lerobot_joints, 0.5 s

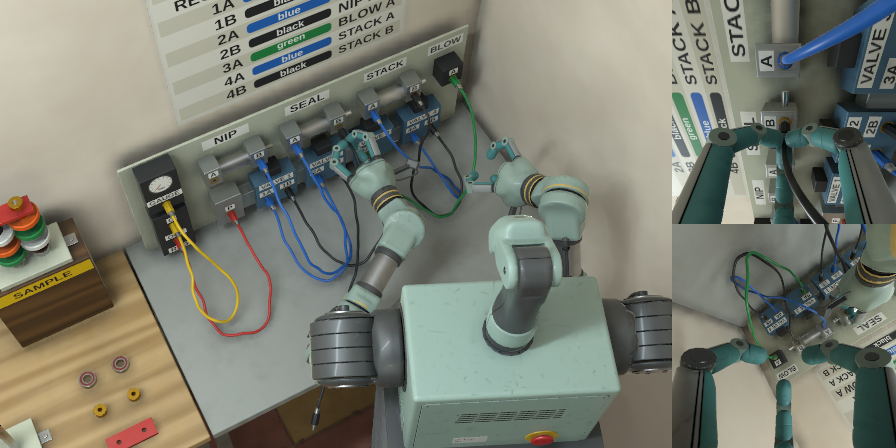R joints 16 0 -8 129 57 -112 3, 519 -80 265, 70 42 -58, 26 61 75, 42, tips 0 -29 133, 25 15 132, -25 14 133. L joints 19 4 -33 85 90 69 -89, 639 180 216, 91 42 2, 22 -45 -87, 5, tips 0 10 133, 9 -5 133, -9 -5 133. Torso joints 509. Base. Camera -473 249 1761, 51 -2 -86, -5 -100 -1
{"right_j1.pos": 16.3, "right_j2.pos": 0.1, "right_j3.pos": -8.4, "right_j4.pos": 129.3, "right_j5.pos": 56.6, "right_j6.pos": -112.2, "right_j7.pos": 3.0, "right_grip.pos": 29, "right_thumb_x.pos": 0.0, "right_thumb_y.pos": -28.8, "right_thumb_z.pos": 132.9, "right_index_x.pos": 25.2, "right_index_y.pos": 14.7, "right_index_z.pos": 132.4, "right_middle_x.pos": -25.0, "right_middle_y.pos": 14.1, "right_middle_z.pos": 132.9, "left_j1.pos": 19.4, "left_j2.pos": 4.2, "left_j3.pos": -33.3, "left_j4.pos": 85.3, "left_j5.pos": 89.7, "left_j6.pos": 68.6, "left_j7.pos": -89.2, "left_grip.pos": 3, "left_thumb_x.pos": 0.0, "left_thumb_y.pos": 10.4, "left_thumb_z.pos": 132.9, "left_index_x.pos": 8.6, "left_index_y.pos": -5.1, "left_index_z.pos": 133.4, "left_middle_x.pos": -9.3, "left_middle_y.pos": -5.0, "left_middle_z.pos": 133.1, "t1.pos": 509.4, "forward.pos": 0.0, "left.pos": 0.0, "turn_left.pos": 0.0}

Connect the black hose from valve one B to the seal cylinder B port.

{"right_j1.pos": 16.4, "right_j2.pos": 0.1, "right_j3.pos": -8.4, "right_j4.pos": 129.0, "right_j5.pos": 56.5, "right_j6.pos": -112.1, "right_j7.pos": 2.9, "right_grip.pos": 29, "right_thumb_x.pos": 0.0, "right_thumb_y.pos": -28.5, "right_thumb_z.pos": 132.4, "right_index_x.pos": 25.3, "right_index_y.pos": 14.6, "right_index_z.pos": 132.4, "right_middle_x.pos": -24.9, "right_middle_y.pos": 13.9, "right_middle_z.pos": 132.9, "left_j1.pos": 19.8, "left_j2.pos": 4.7, "left_j3.pos": -33.2, "left_j4.pos": 85.1, "left_j5.pos": 90.7, "left_j6.pos": 67.8, "left_j7.pos": -88.9, "left_grip.pos": 6, "left_thumb_x.pos": 0.0, "left_thumb_y.pos": -6.6, "left_thumb_z.pos": 119.9, "left_index_x.pos": -13.4, "left_index_y.pos": 7.9, "left_index_z.pos": 111.4, "left_middle_x.pos": 12.7, "left_middle_y.pos": 6.9, "left_middle_z.pos": 112.1, "t1.pos": 509.4, "forward.pos": -0.1, "left.pos": -0.1, "turn_left.pos": 0.0}
